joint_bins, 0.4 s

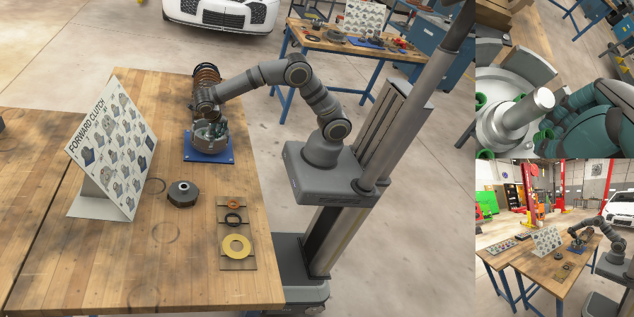R joints 3 40 0 85 -24 84 146, 456 -98 946, 0 0 -100, -76 -65 0, 7, tips 12 29 104, 20 49 105, 5 49 105. Torso joints 588. Base. Camera 590 887 1660, -18 -75 -63, -98 9 17

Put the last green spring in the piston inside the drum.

128 129 128 128 128 127 128 0 128 128 128 128 128 128 128 128 128 128 128 128 128
